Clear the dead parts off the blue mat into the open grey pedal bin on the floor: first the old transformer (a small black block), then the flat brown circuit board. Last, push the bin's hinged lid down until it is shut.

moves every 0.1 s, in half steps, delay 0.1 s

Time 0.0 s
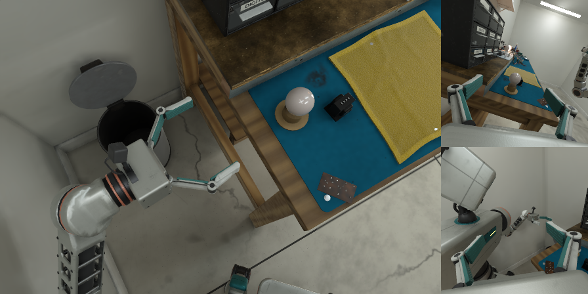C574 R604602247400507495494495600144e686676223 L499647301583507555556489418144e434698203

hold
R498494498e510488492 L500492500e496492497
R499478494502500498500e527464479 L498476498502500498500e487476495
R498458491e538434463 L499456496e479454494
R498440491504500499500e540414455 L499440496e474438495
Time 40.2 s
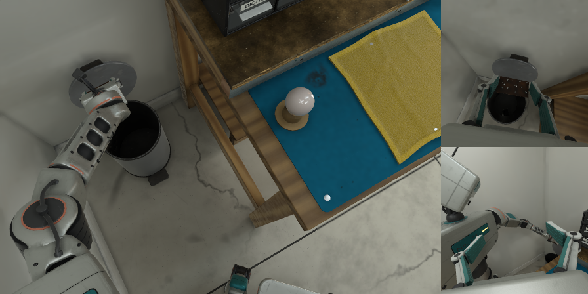C574 R604566246400508495494493600144e701624201 L415733362465575556585500553079e439638256

R500558502498500500500e504558503 L498560498498500502500e496558499
R500554502e505556507 L498554498e490554500
R502556502e504558509 L499556496e488554500
R501558504e504562509 L501560496e488554500
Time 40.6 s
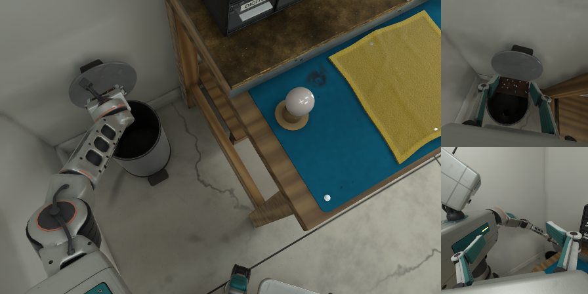C574 R604576246400508495494494600144e702634201 L415744361464575555585501553079e438648256

R501554504498500502500e506560511 L500558498e487554502
R499556504e506562513 L498560498e487554502
R502554502e507560514 L498556498e484552501
R502554502e507560516 L499554496498500500500e484550501
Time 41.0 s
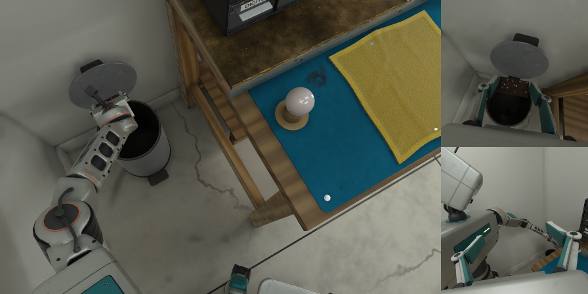C574 R604586247400507495494495600144e703644203 L415754361464575555585502553079e435657256

R502550502e509558518 L499552496e484550501
R500554502e509560518 L499556496e485550503
R501554504e508562520 L498556498e485550503
R502552502e510562520 L500556498e485550505
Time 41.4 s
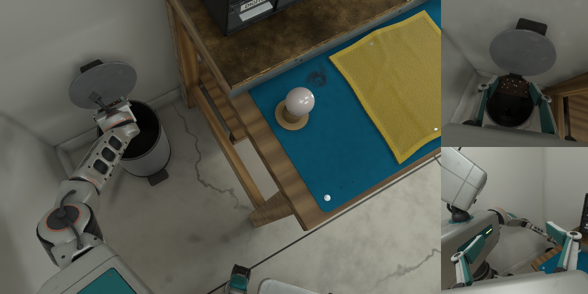C574 R604595248400507495495495600144e704654206 L415764360464576554585502553079e433666256

R502552502498500502500e510562522 L498554498e485548505
R500552500e510560522 L498552498500500500500e483546505
R500554502e509562524 L498554498e485548505
R500550502e511558527 L500550500e483546505
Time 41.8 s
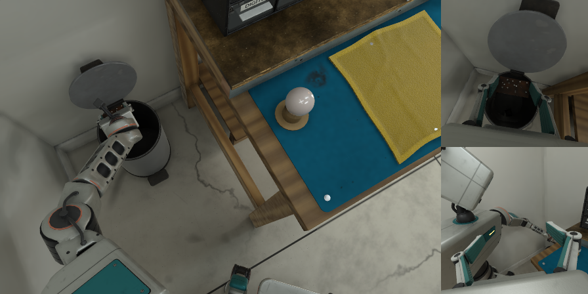C574 R604605248400507495495496600144e706665210 L415773360464576554585502553079e430674257

R500552500e511560527 L500554498e484548507
R500550498e511560529 L500550500e484546507
R500550498e510560531 L500548502e484544507
R500550498e510560531 L500548502e484544507
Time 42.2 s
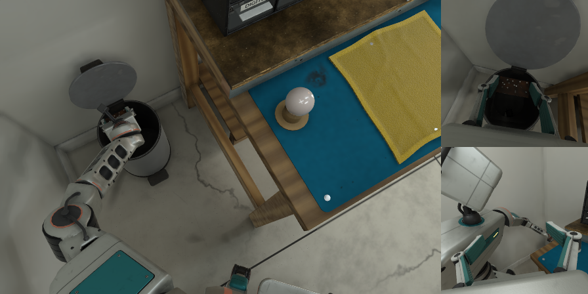C574 R604613248400507495495496600144e708675214 L415782359464576554585502553079e427682258

R498548498e510558533 L500546502e484544507
R498548498502498500500e510558533 L501546504e486544507
R499546496e509554534 L503542507e486542507
R499544494e511552535 L503538507502500500500e486540507
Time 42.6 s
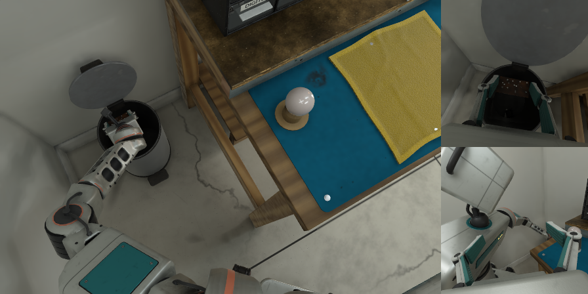C574 R604622248400507495495496600144e710685220 L415790360464576554585502553079e425689259

R499538494502500500500e511548539 L501532506504500501500e484534507
R499528494504500499500e509536534 L502522511e487526506
R498516491e505522525 L502510511504502499500e491518502
Re502508513 L504500511
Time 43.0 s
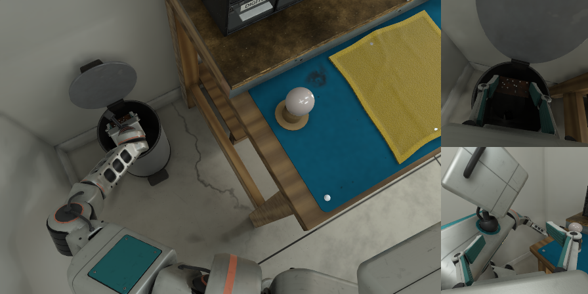C574 R604628247400508495494494600144e712691226 L415796361464575555585502553079e422694261

R499502494 L501498504502500498500
hold
R500504502
L498504498
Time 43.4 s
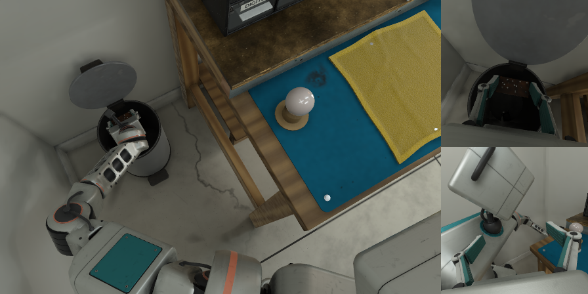C574 R604628246400508495494493600144e712692226 L416795362465575556585500553079e422695260

hold
L500506498
L500530498495500497500
L499560496489500494500
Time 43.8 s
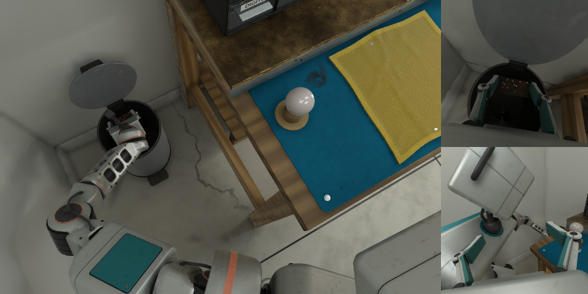C574 R604628246400508495494493600144e712692226 L416796362465575556585500553079e423695261

L499594496484500491500
L499616496480500488500
L501620496482500488500
L500612498484500491500
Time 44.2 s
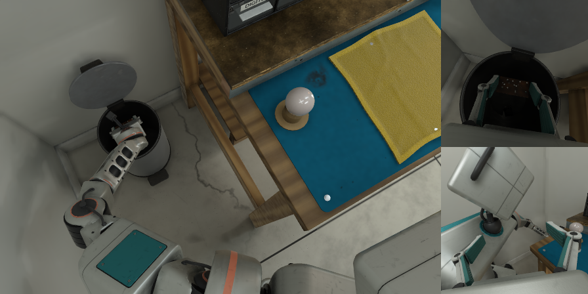C574 R604628246400508495494493600144e712692226 L415813362470583548585500553079e431705266

L501594496487500493500
L500574498491500496500
L498546498
L500524498
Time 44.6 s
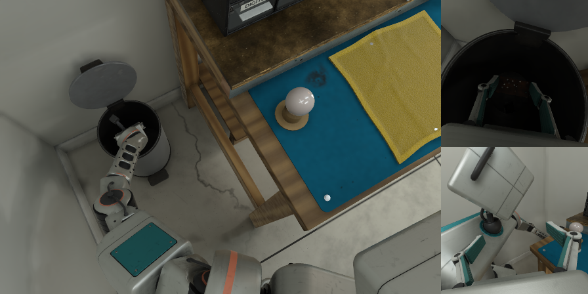C574 R604628246400508495494493600144e712692226 L415828362473587542585500553079e443714272

hold
hold
hold
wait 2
L498500498
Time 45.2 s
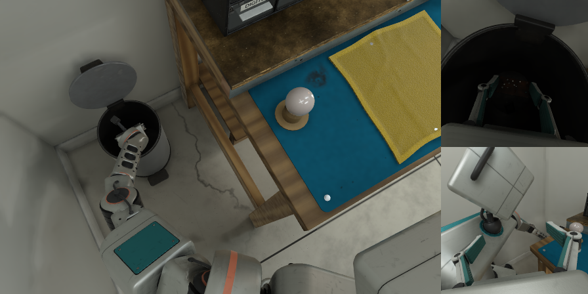C574 R604628246400508495494493600144e712692226 L415828361473586542585501553079e444715272

hold
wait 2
L500502500500500500528
hold
hold
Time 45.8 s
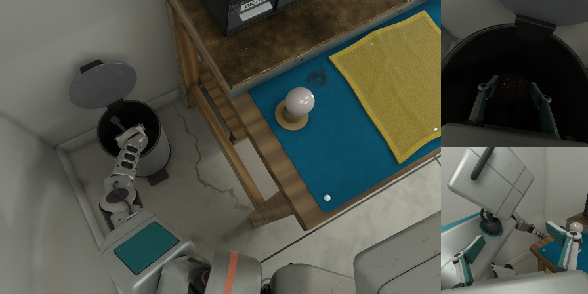C574 R604628246400508495494493600144e712692226 L415828361473586542585501553079e444715272

L500500500
hold
hold
hold
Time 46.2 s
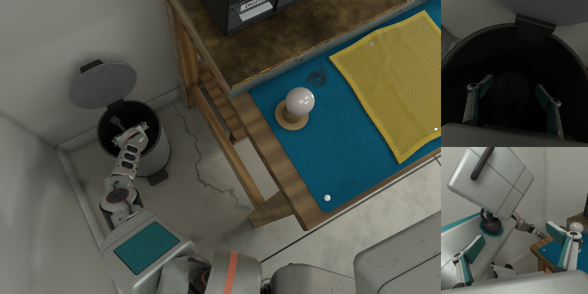C574 R604628246400508495494493600144e712692226 L415828361473586542585501553107e444715272

hold
L494476511504500501460
L487448522507502504460
L481412535513502507460
L482392539516502509460
L482380541518502510460
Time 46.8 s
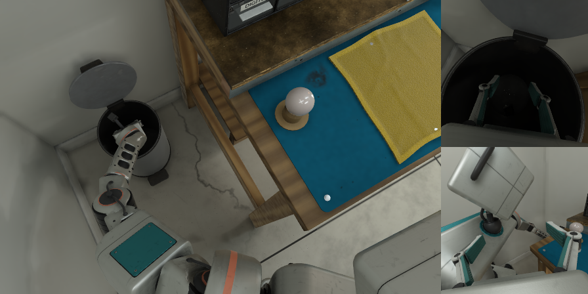C574 R604628246400508495494493600144e712692226 L413819365471584547585500553066e436709270

L484376538518502510460
L487372534518502510464
L491370527518500510500
L494368521518500510500
